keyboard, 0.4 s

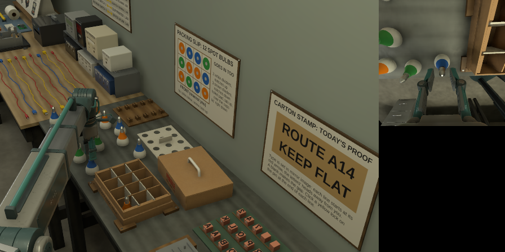R -344 961 1377, 0 100 0, 52 0 -85, 36. Base. Camera 1868, 1 52 85, 100 -2 0

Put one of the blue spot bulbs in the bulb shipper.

> f3 x36
